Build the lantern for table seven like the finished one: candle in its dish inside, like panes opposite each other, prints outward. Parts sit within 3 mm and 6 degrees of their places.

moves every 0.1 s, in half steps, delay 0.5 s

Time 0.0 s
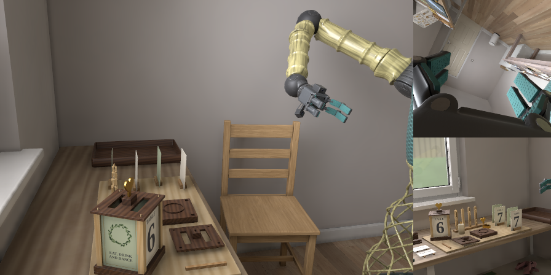C515 R606556528535527410589521541112e619478678

hold
B502500503
B507500512
B514500525
R496502495 B521501537
B528501547
R499502496 B533502555
B537502564
B541503570
R501500494 B544503574
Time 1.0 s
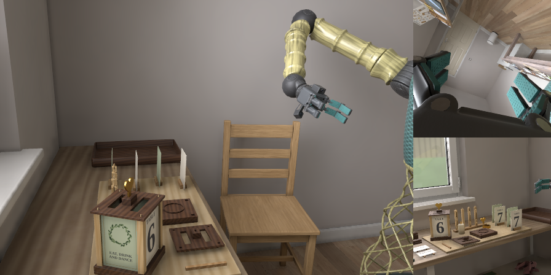C515 R602555518541527413586521546112e605479668

B545503576
B545503576
B544503574
B541503570
B537503564
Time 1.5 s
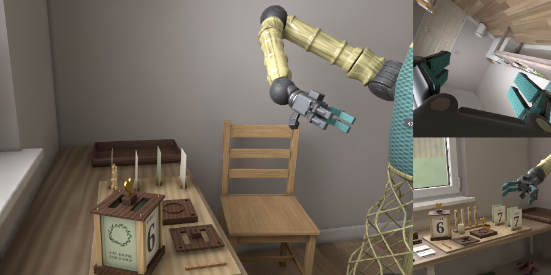C515 R595556475563527427570521568112e561479626

B533502555
R502498503 B528502545
B521501535
B514501523
R501498504 B507501512
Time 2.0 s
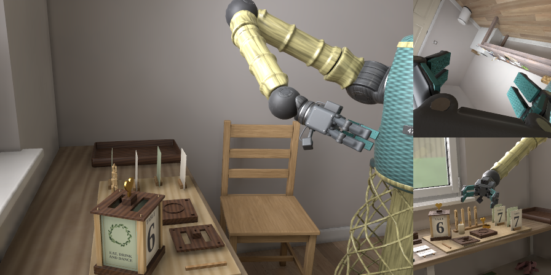C515 R600556434580527447549521584112e527478569

hold
R500498503
hold
hold
hold
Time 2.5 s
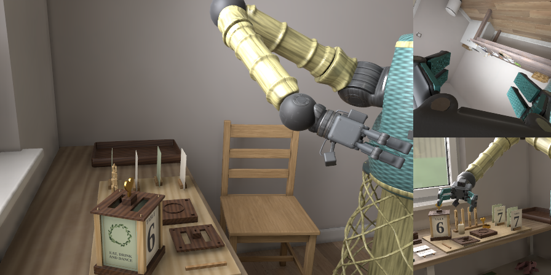C515 R604556420585527454541521589112e517478543

hold
hold
hold
R480502510495502506500
R457506526488502514500
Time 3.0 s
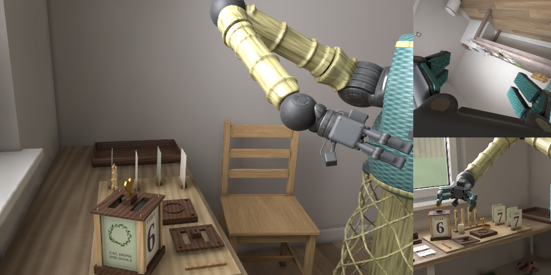C515 R604556421585527454541521589112e516479543

R429510542480504520500
R409512553475506527500
R393514561475508532500
R385516567474510535500
R383518568477510536500
R382518566479510534460
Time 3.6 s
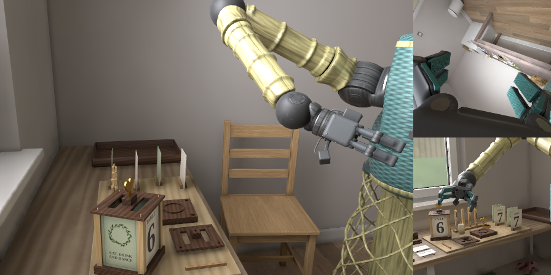C515 R597557424582530451541529587112e516479554

R381516565483512536460
R381516565487514535460e532526609
R387516563491514535469e532528599
R388516562495514532500
R390516560499514531500
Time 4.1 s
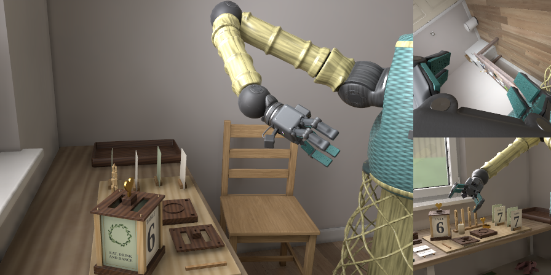C515 R564561443565539435533563571112e519485588

R393516561505512532500
R405512551506510528500e537430509
R425510541508510524500e538390471
R437508534509508521500e538380451
R441506531509508518500e534398449
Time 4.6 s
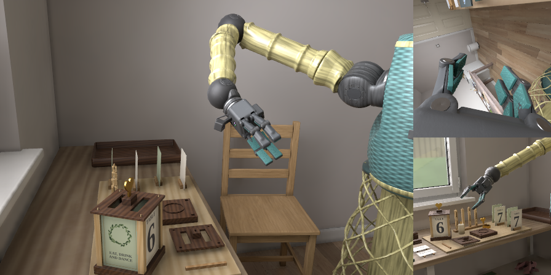C515 R532566461543549424520577561068e528491613

R428508541513508523500e532414450
R402514556521510530500e532422453
R385516567526512533500e528426445
R379516569531510537500
R388516564533508535500
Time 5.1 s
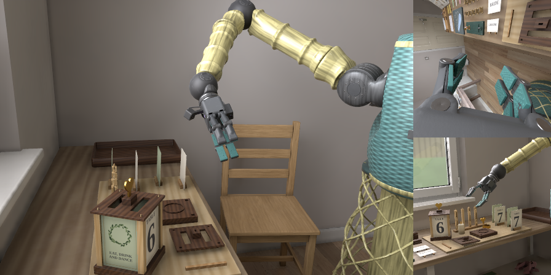C515 R513569471527560424509577564068e537468608

R403514555532506531500
R425510543527506525500
R449506529521504517500
R457504526518502514500
R451506528519502515500
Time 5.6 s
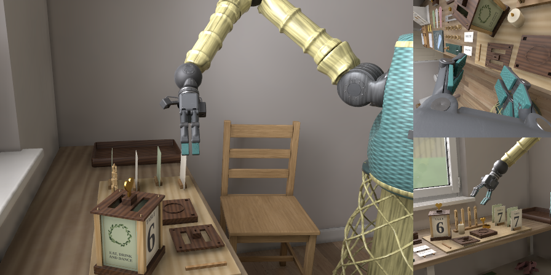C515 R485573488501578438495562578068e544450593

R431510538527502522500
R408514554539502528500
R400514560543502530500
R408510554541500529500
R429514542533500523500
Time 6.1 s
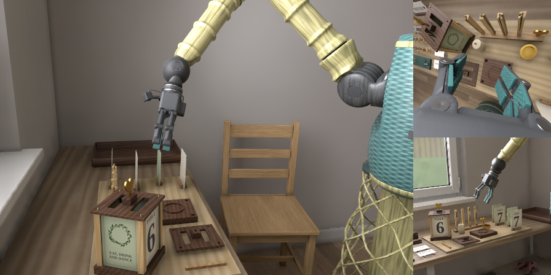C515 R468575498484588455488543589068e546442576

R457522526522500516500
R480528513512500509500
R495530506
R500522503
hold
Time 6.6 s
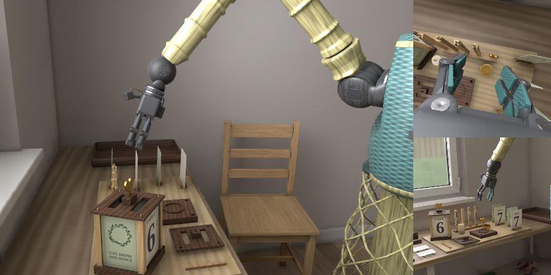C515 R444579512462591485482508598068e545440543

hold
hold
hold
R502500499
R503502498
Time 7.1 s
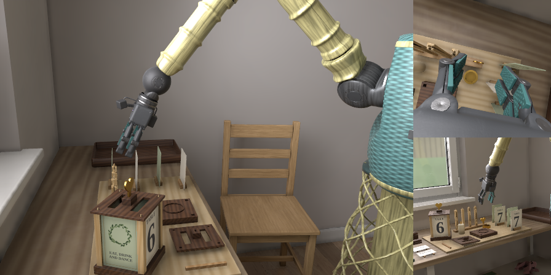C515 R439585515458590492481500598068e542444536

R509510493
R517522489500498500500
R522542486
R522562486500498500500
R514578489500498500500
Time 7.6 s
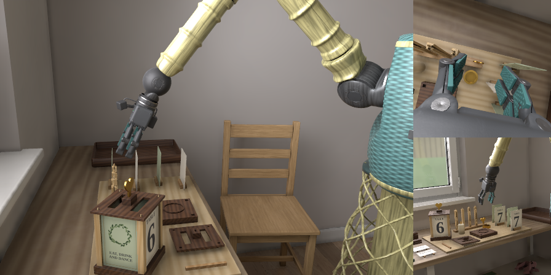C515 R440586514458590492481500598068e542444536

R506582495
R503572500
R501556502
R502538499
R502526499
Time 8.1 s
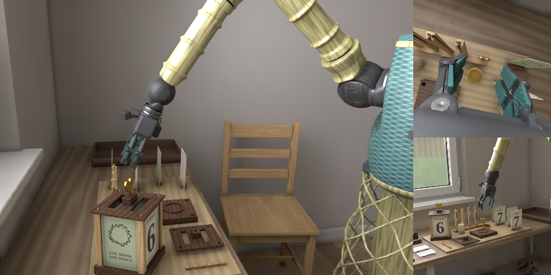C515 R444597511458590492480500598068e537450532

R503512500
hold
R500498500
hold
R502502499
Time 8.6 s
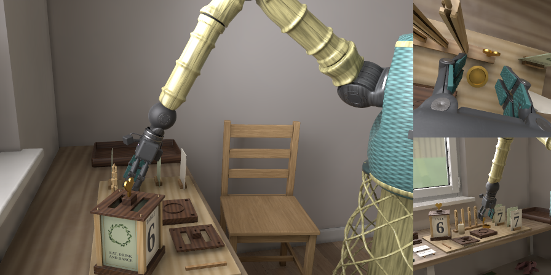C515 R444613511458590491480500598068e530459530

R502518499500498500500
R499534498
R499542498
R499536498
R502518499
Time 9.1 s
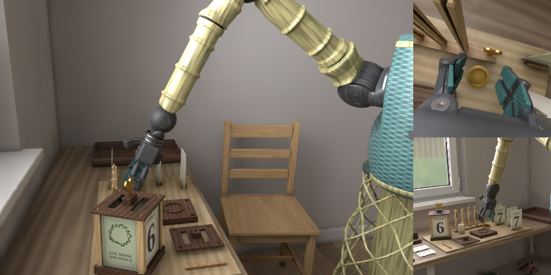C515 R444614511458590491480500598068e529460530

R502502499
hold
R503500500500500500479
hold
R500498500
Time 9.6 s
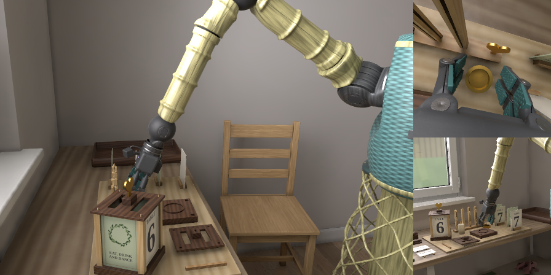C515 R444623511458590491479500598068e525466529

hold
R502496499
R502486499
R502474499
R509466495500498500500
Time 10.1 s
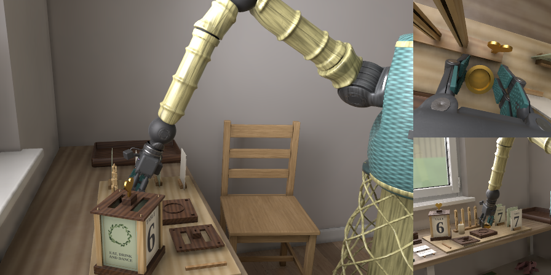C515 R444623511458590491479500598055e525466529

R517466492
R523476487500498500500
R526486482500496500500
R542490475502494499500
R557488466500494500500
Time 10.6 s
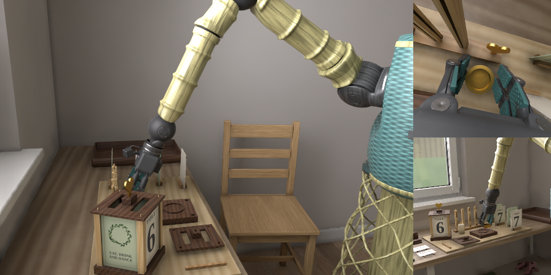C515 R444620511458590491479500598055e527463530

R575486457500492500500
R584484452500490500500
R584484452502488499500
R577488455502490499500
R559498465500492500500
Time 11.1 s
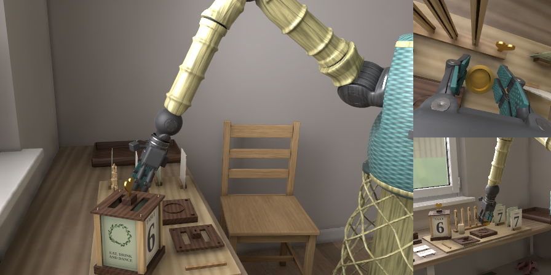C515 R452615506459591489475500597055e533456526

R540508476
R519516488499498498500
R508520497
R502514499
hold
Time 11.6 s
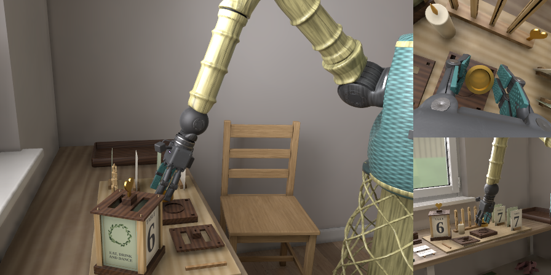C515 R473611494459590486466499594055e542449516

hold
hold
R501498502
R501500502
R501504502
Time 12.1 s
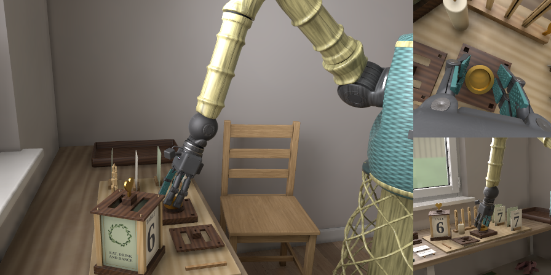C515 R477615492460591485465500594055e541451514

R501510502
R501514502
R500512500
R500506500
hold
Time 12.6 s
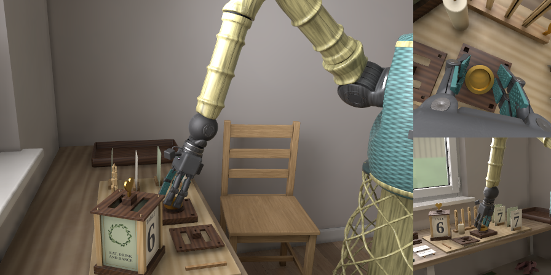C515 R477616492460591485465500594055e541451514

hold
R502500499500500500513
hold
hold
R500500500
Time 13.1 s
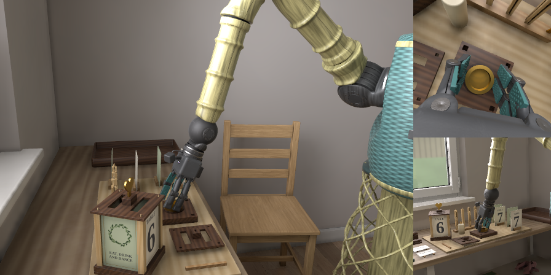C515 R477618492460590485465500594055e539453514

R500492500
R500478500
R502466499
R500460497
R493458488500498500500
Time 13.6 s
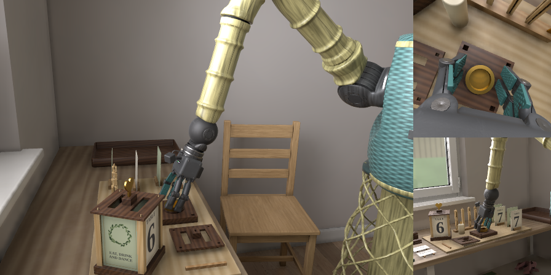C515 R477618492460591485465500594068e539453514

R483456475500496500500
R478464469500496500494
R479476470
R478484469500498500500
R470486458500496500500
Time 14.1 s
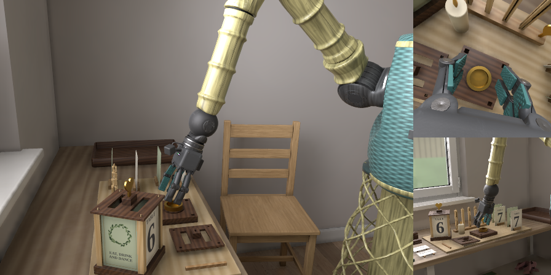C515 R476610491460590485465500593068e544447516

R461482444500494500500
R453476430500492503500
R452474428500492503500
R456478438500494500500
R469490453500496500500
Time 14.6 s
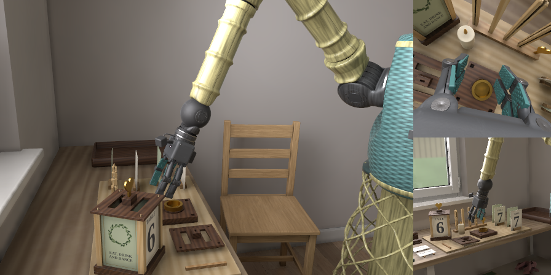C515 R470603482461591484462500592062e546446514

R482508474498498501500
R493520488498498501500
R498524497
R500520500
hold
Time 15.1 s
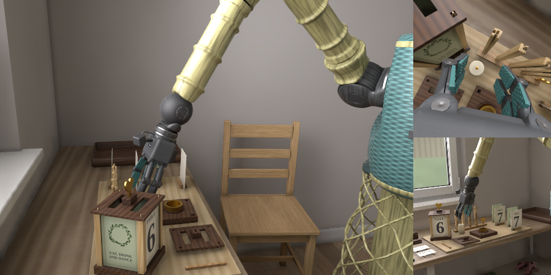C515 R458599465462591482456499590062e545450508

hold
hold
hold
R504520502
R505542504
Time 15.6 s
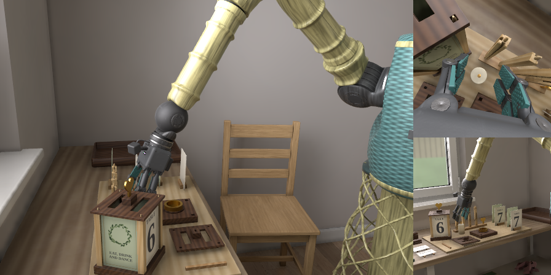C515 R457603464461590481456500590062e542454507

R504558502
R500560500
R500550500
R503536500
R503518500
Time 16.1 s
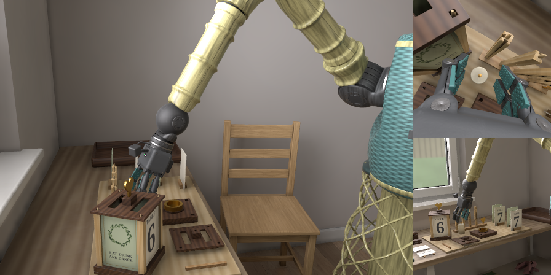C515 R458609464461590481456500590062e540456506

R502504499
hold
R502498499500498500469
hold
hold
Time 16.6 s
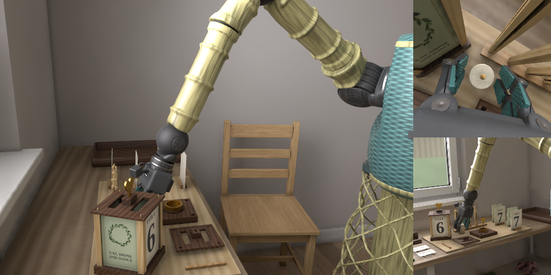C515 R458620464461590481456500590062e535464503

hold
R500498500
R500486500
R500472500
R505458504
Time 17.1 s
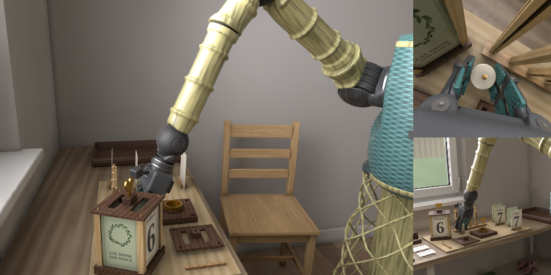C515 R458619464462590481455500589039e535464504

R511454511500502500500
R518458524500504500500
R526470533
R526482533500502500500
R526490533502504499500
R534492547502506499500
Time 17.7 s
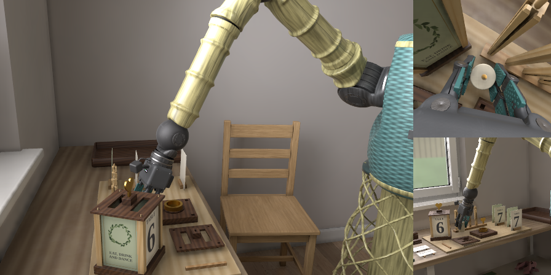C515 R459612465461590481455500589039e538458506

R546490563502506499500
R555486574500506500500
R555486574500508500500
R544496557502506499500
R529508538502504499500
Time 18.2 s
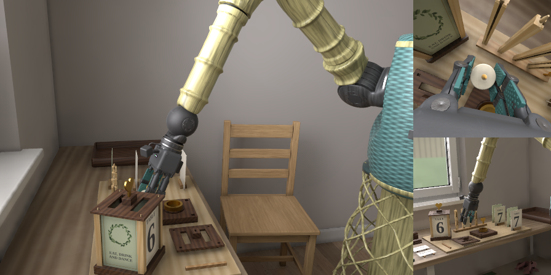C515 R465607474461590482458500591039e543451510

R515518519
R505520506
R501514502
hold
hold
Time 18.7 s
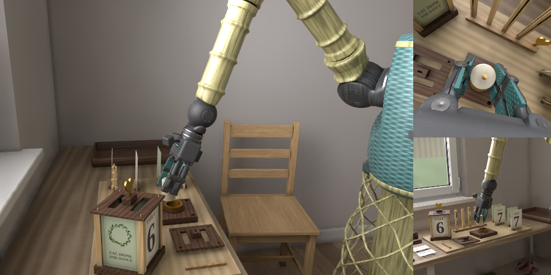C515 R478606492460590484463500593039e546444518

hold
hold
hold
R502498499
hold
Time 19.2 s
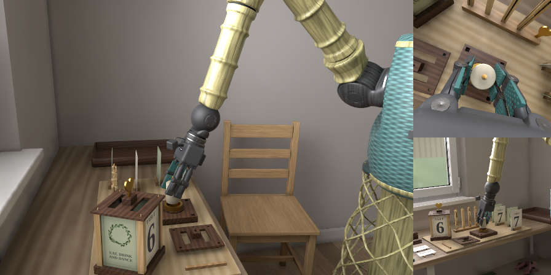C515 R479609493460590485464500593039e545445518

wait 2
R502506499
R503512498
R502516499
R500516500
R501516502
R503516500
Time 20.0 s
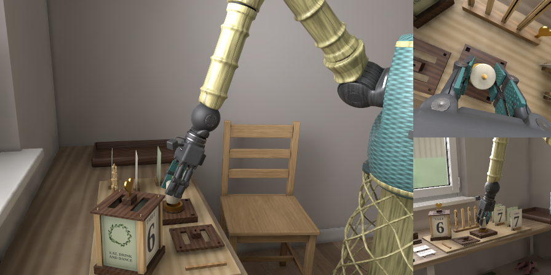C515 R479609493460590485464500593039e545446517

hold
hold
hold
R500502500500500500515
hold
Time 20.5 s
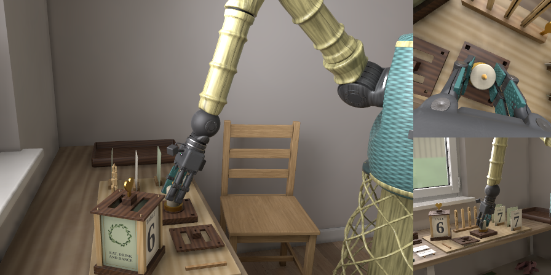C515 R479614493460590485464500593039e542449516

hold
hold
R502486499
R502466499
R500450500
R502444499
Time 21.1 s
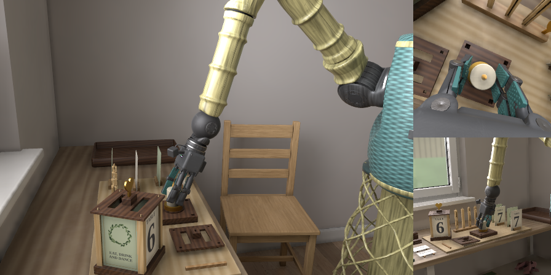C515 R479614493460590485464500593054e542450516

R502448499
R499456498
R489460496500502500500
R476456488
R469462483500504500474
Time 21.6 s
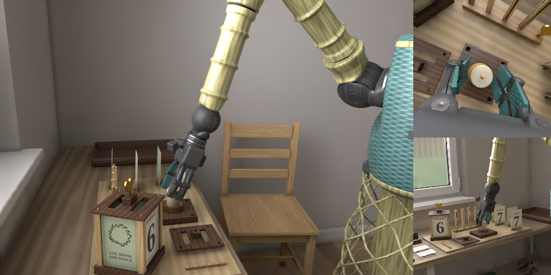C515 R479607493460590485464500593054e547443519

R468476482
R467486480501504502500
R456488476501504502500
R441484470500506500500
R425482462498508501500
